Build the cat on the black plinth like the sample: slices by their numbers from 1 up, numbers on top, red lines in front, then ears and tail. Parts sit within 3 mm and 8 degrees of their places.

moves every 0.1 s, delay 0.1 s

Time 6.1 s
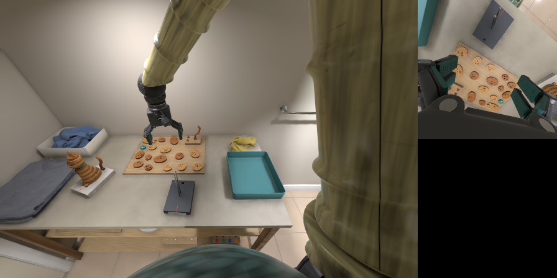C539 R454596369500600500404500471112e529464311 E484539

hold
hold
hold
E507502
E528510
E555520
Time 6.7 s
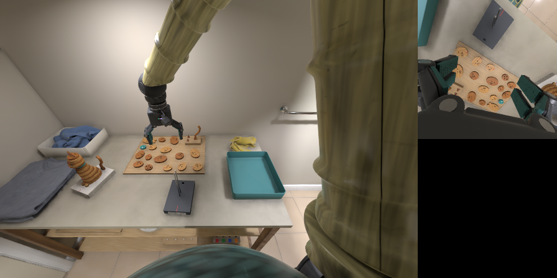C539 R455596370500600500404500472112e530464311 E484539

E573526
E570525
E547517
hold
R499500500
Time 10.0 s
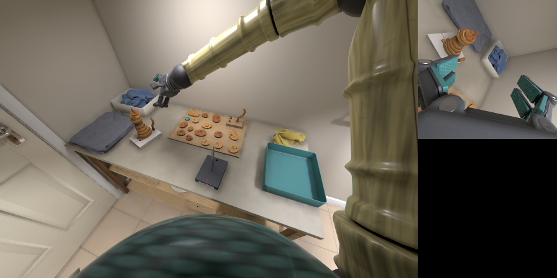C546 R437587413432556548504438578112e568494336 E504546

R511509515484526505500e513530519
R510502510484523503500e511524515
R509494504485520501500e507518511
R509491500485518499500e505515508
R514494499484517496500e504515508
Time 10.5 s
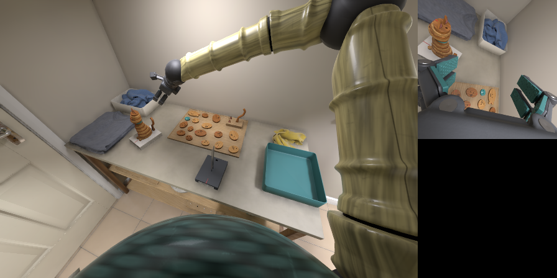C546 R442589421452567557546464581112e574508345 E504546

R520502501484516494500e504517509
R525509502484514493500e504518509
R528515501484513493500e504520509
R529517499484512493500e504520509
R527516497484510493500e503519509
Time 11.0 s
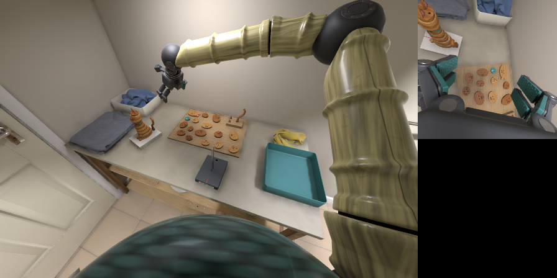C546 R454591421475586544566482573112e577518350 E504546

R525514495484509493500e502518508
R523512493485508493500e502517507
R521511492486506493500e502516506
R518508492487505494500e502514505
R516507492489504495500e502512504
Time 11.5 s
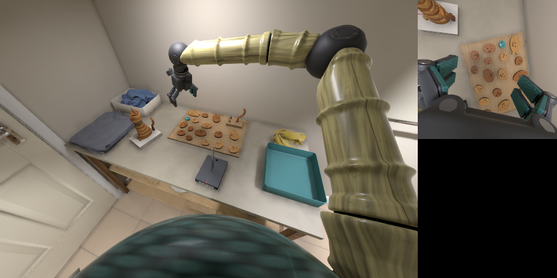C546 R467598418492598520576493565112e580528354 E504546

R513505493490503496500e502510503
R510504493492502497500e501509503
R508502495494502497500e499507503
R506502496495501498500
R503501497496500499500
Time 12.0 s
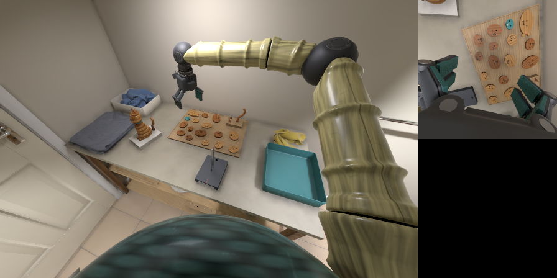C546 R474601414499600503579499562112e581533356 E504546

hold
R500500500
R500500500
hold
R500500500500500500463
R500500503501500500500
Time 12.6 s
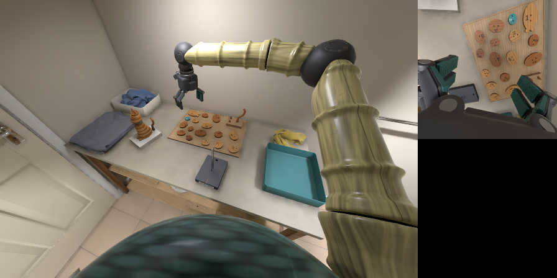C546 R475601414500600500579500562112e581534356 E504546

R499499507
R498501515503498502500
R498505525505496505500
R498512534508494507500
R497519541511493509500
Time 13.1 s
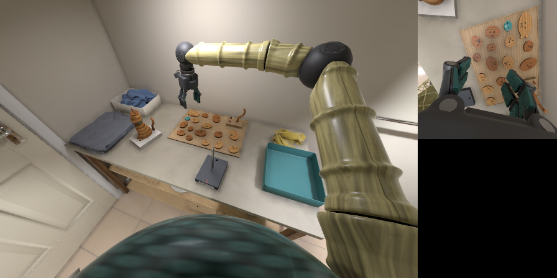C546 R475602420496600504577500564075e580536357 E504546

R496525543513491511500
R496529543513490513500
R497532542513490514500
R498533541513491514500
R497534539513490515500
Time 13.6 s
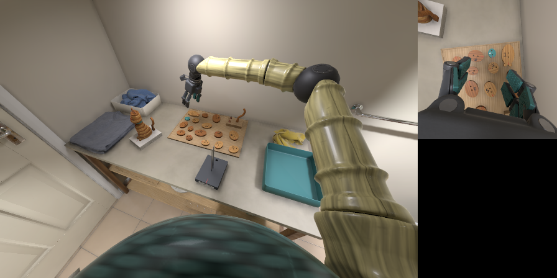C546 R472616443474594521565501576075e584552360 E504546

R496535538512490515500
R497536537511491515500
R497536536510491515500
R499533533509492514500
R500528528508494512500
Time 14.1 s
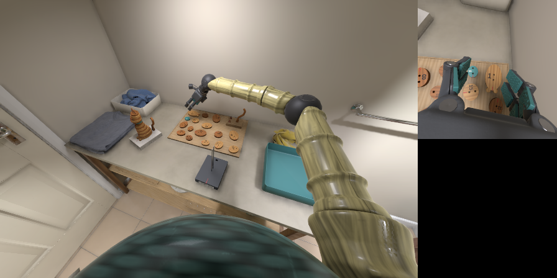C546 R470634463446578530550501587075e587578361 E504546

R499519520506496509500
R499512513504497506500
R499506507
R499503502501500501500
hold
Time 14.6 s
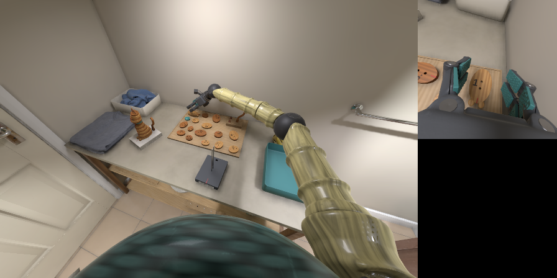C546 R470644473433567531543500590075e583595361 E504546

hold
hold
R499503500
R498509500
R497516500
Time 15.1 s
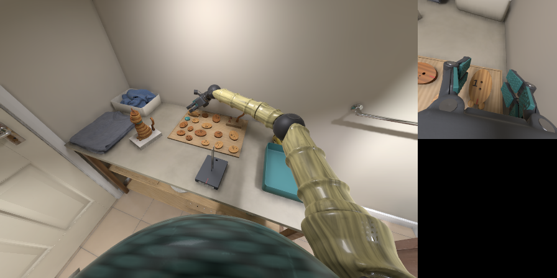C546 R469645473433567532543500590075e582596361 E504546

R498520500
R499518499
R499513499
hold
hold
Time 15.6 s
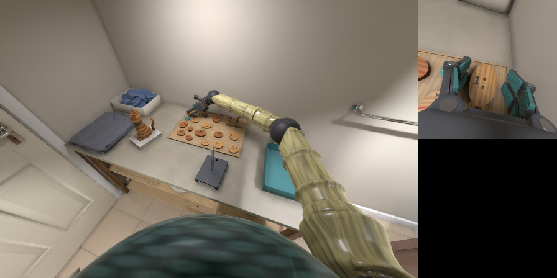C546 R469654473433567532543500590075e581601360 E504546

hold
R500500500
R500500500500500500460
R500500500500500500460
R500500500500500500460
R500500500500500500460
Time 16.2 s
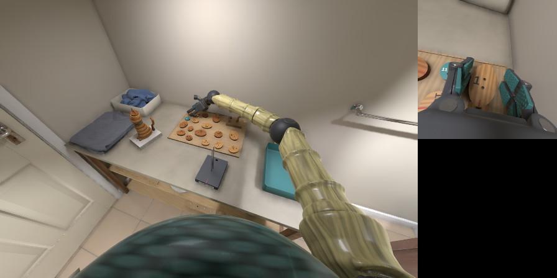C546 R469654473433567532543500590057e580601360 E504546

R499499499500500500490
R499495499500500500490
R500489500500500500490
R500478498499502498500
R500470494498505496500
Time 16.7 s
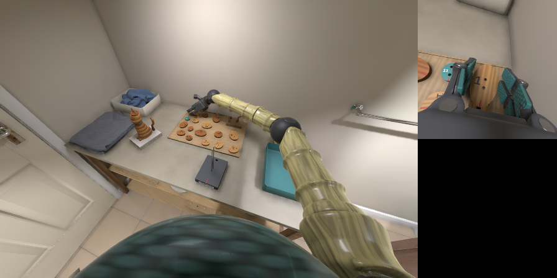C546 R469652473433567532543500590057e581599360 E504546

R501467485496510492500
R501468475493515489500
R502472466491518488500
R503478460490519488500e504445498
R504484455489520489500
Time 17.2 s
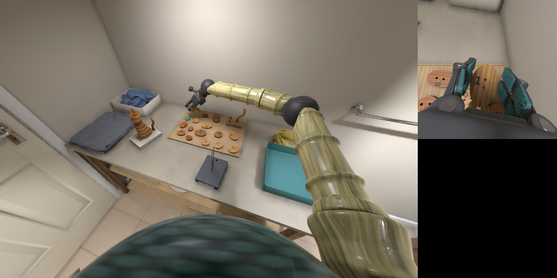C546 R469636463451578538562500579057e586573362 E504546

R503488451489521491500
R502491448491521493500
R501493447493521495500
R500495447494520497500
R500497447496519498500
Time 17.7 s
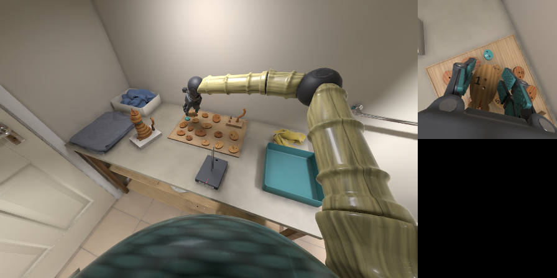C546 R471629436478589539587500549057e587551359 E504546

R501499447499518499500e502481495
R501499447501518500500e502483495
R501500447503518501500e498484496
R500502447505517501500e493485497
R500502447506517500500e488487499
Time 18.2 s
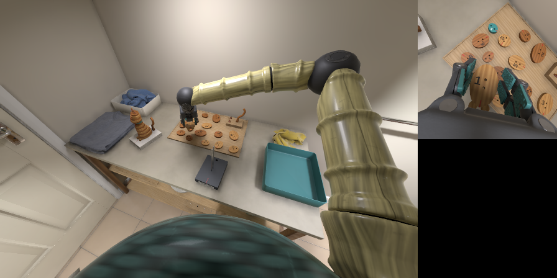C546 R472628408492589545599501517057e588539356 E504546

R501503447507516499500
R501503448509515499500
R500504448510515498500
R501504447509515498500
R501505447509514497500
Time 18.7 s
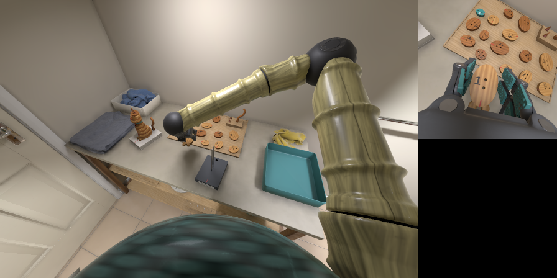C546 R473630379507581559599501487057e578532356 E504546

R500505447509512497500
R500505448508511497500
R500505453507510497500
R500504460505508497500
R499503469503505497500
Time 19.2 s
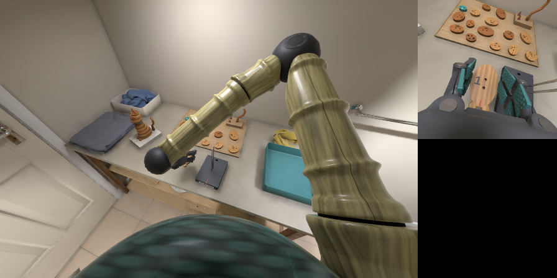C546 R475632352523570568594501466057e556531357 E504546

R499502480e477496497
R500502490501501499500e485493496
R500501496e494496498
hold
hold
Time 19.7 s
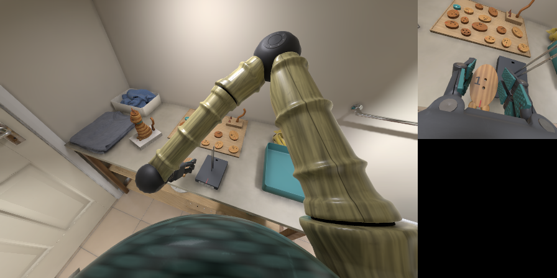C546 R475633342528566569592500462057e545530356 E504546

R500495500499500500500
R500488499
R503478500
R508468502e513465486
R513462503e517451478
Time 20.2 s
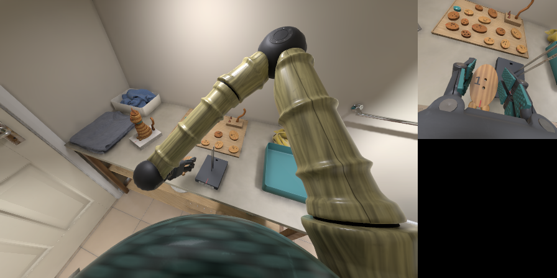C546 R476628342528567569592500462057e548526355 E504546

R516460502e526457479
R522459503
R529458507
R537461508
R542468507
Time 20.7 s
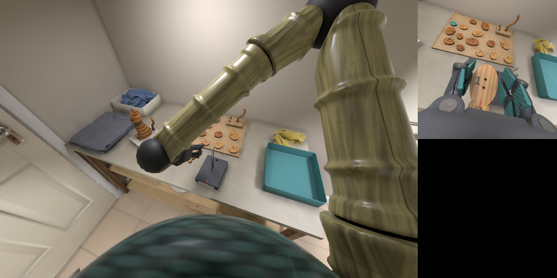C546 R486606345528567569593500462057e566505344 E504546

R540485507
R534505507
R522515505e520511502
R512514503
R505508501
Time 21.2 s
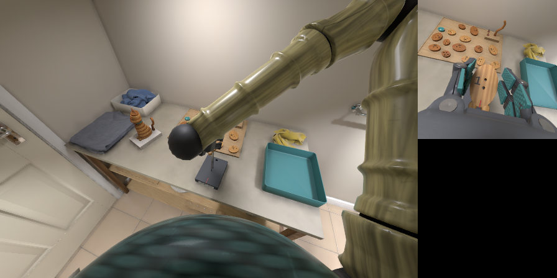C546 R505601348528567569593500462057e589503338 E504546

R501503499
hold
hold
hold
R499499500
R497498500
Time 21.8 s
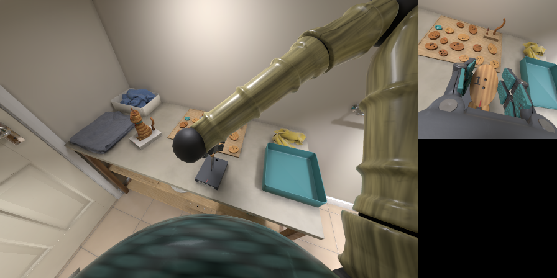C546 R506604349528567569592500462057e590505339 E504546

R497500500
R499503500
R500505500
R500506500
R500506499
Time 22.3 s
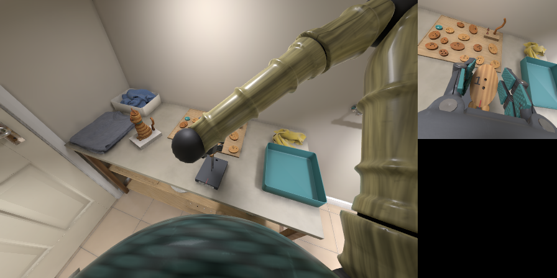C546 R506604349528567569592500462057e589505340 E504546

R499506499
R499505500
R500505500
R500505500
R500506500
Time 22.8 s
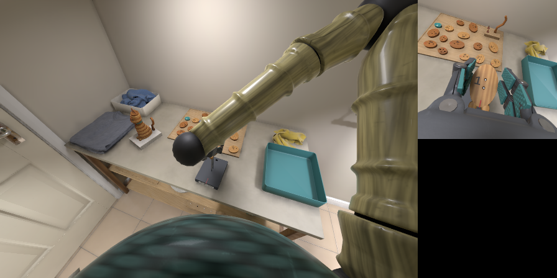C546 R506608349528567569592500462057e587507341 E504546

R500505500
R500503500
hold
hold
R499504499
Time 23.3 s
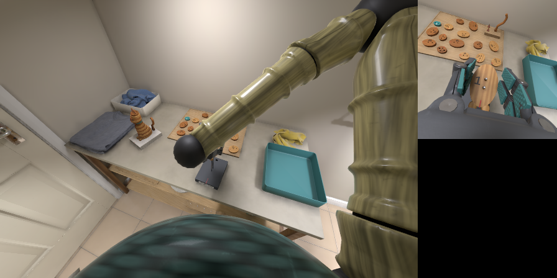C546 R506610349528567569592500462057e586508342 E504546

R499509500
R500516500
R500523500
R500530500
R499534500
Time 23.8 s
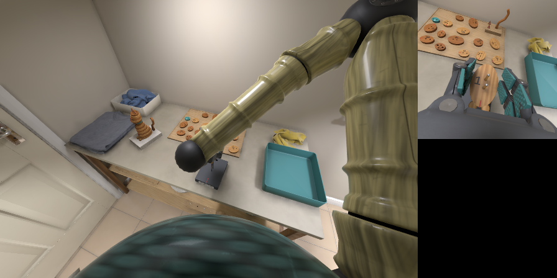C546 R506617349528567569592500462057e583512346 E504546

R499535499
R500535499
R500535500
R499534500
R499531500
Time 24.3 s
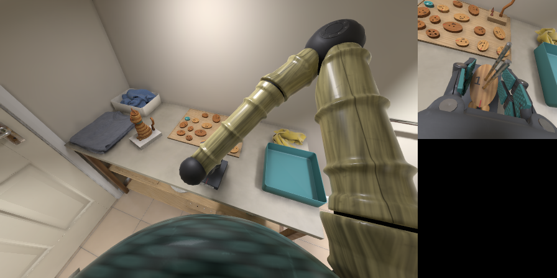C546 R506636349528567569592500462057e575526354 E504546

R499526499
R500518499
R500511500
R500505500
hold
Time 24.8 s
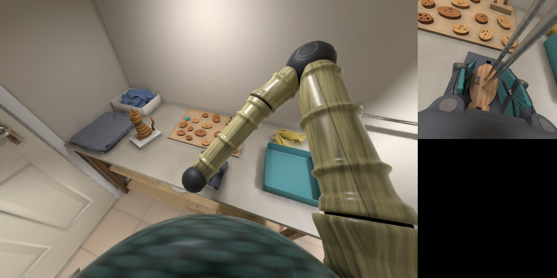C546 R506648349528567569592500462057e571535358 E504546

hold
hold
R500500500500500500520
hold
hold
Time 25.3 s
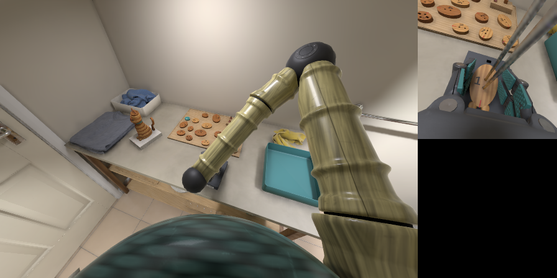C546 R506649349528567569592500462063e571536358 E504546

hold
R499496499
R499489499
R500482500
R500477500
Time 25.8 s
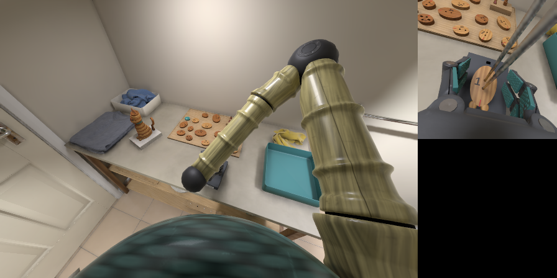C546 R506646348528567568592500462077e571534357 E504546

R500473500
R500469500
R500466500
R500465500
R500466500
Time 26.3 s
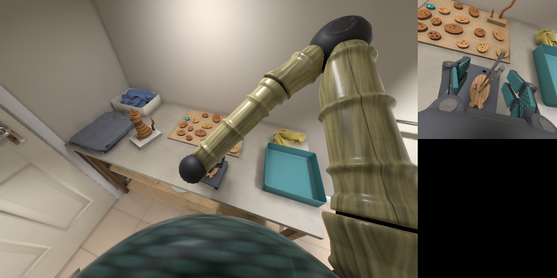C546 R506629348528567569593500462077e578522352 E504546

R500466501
R500465500
R500465500
R500469505500499500500
R501475515500497500500
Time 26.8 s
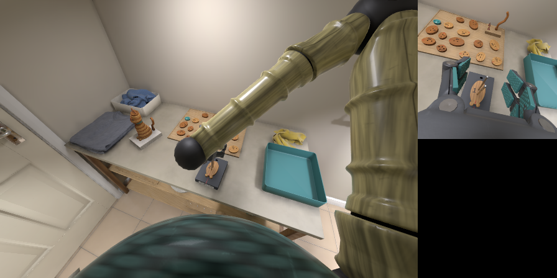C546 R506610349528567569593500462077e586509343 E504546

R502486528500495500500
R503501541500494500500
R504512548501494500500
R504516550501494500500
R504517550500494500500
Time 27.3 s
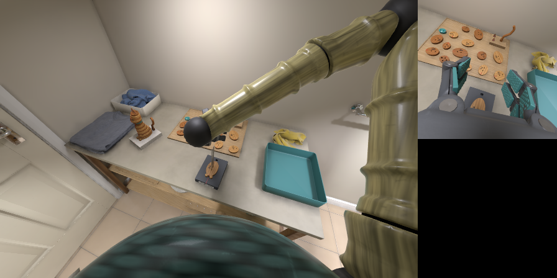C546 R507608368521567571596500471077e597509339 E504546

R504517549500494500500
R504518549501494500500
R504518549501494501500
R504519549500494501500
R505519549500494500500
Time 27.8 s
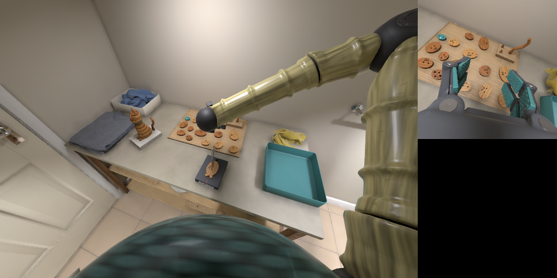C546 R509618395514567573598500481077e604518342 E504546

R504519548501494500500
R503519548501494501500
R504520548501495501500
R504520548500495500500
R504520548500494500500
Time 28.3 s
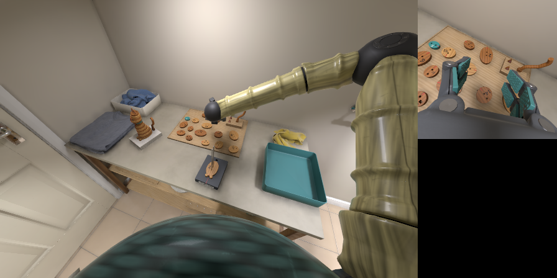C546 R511628422507567574600500490077e606529346 E504546

R503520548501494500500
R504520548501495501500
R503520547500495501500
R503519543500495500500
R503516536501496500500
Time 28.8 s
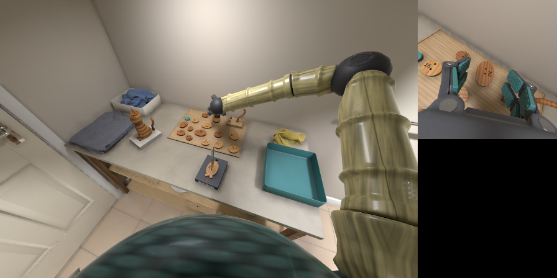C546 R513639448500568574600500500077e603539351 E504546

R502512526501497500500
R501508517
R500505509
hold
hold
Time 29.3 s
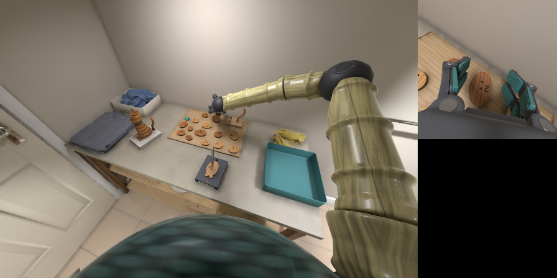C546 R514644459498567574600499503077e600545354 E504546

hold
R499504500
R499510500
R499518500
R499522500
